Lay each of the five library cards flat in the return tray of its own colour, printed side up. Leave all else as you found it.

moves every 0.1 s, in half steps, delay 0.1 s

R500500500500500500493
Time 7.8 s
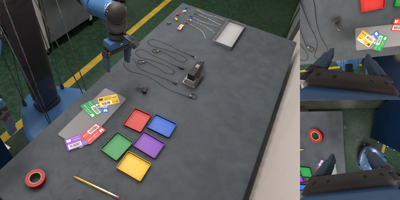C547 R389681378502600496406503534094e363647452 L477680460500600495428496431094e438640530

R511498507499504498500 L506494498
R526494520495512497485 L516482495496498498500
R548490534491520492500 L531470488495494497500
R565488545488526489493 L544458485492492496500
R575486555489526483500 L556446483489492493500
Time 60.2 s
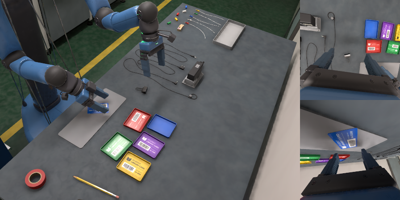C547 R469704429573568509488500599065e367688471 L516677454519595474441490420094e459662521

hold
R503512500
R506522501500500500495
R504522502
R503514500500500500495
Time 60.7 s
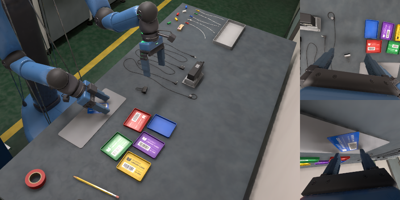C547 R470708429573568509487500599060e366688471 L516677454519595474441490420094e459662521

hold
R502506499500500500495
hold
hold
hold
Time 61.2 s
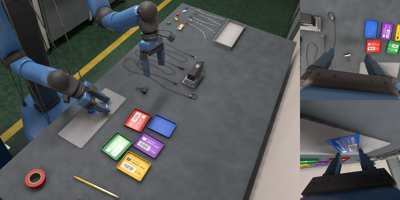C547 R470708429573568509487500599054e367688471 L516677454519595474441490420094e459662521

R500506500500502503496
R508506494500508503500
R518504488500516500500
R529504482500524500500
R537506478500530500500
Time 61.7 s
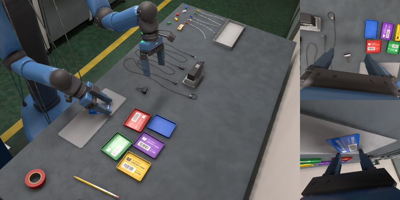C547 R473708427574568503496500600053e367688471 L516677454519595474441490420094e459662521

R538506477501532502500
R537506478500532503500
R532504479498528501500
R524504486500522500510
R514502492500512500508
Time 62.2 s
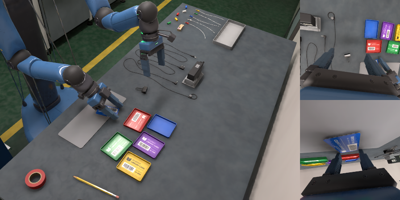C547 R483709421571568482525499597054e374687470 L516677454519595474441490420094e459662521

hold
hold
hold
hold
hold
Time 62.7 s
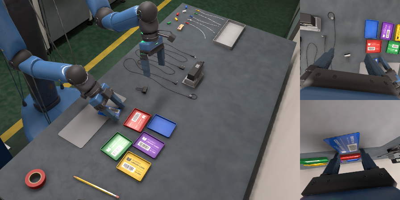C547 R484709420571568481526500597062e374687470 L516677454519595474441490420094e459662521

hold
R498502501
R497502503500498500495
R497500503
hold
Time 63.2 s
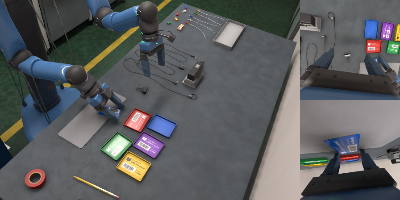C547 R483709421571568482525500597062e374687470 L516677454519595474441490420094e459662521

hold
hold
R500500500500500500495
hold
R498500501500500500495
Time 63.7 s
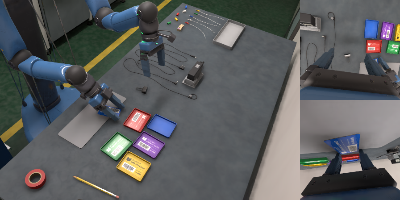C547 R483709421571568482525500597053e374687470 L516677454519595474441490420094e459662521

hold
hold
R500500500
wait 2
R502478499
R506456498
R530446489499504498500
R557450482499508496500
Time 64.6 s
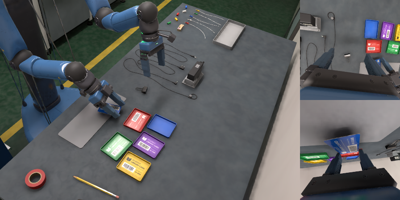C547 R484703420571568481526500597053e375686469 L516677454519595474441490420094e459662521

R581466473498512494500
R597482468497512493500
R602492467497514493500
R601498465497514493500
R601504465497514493500
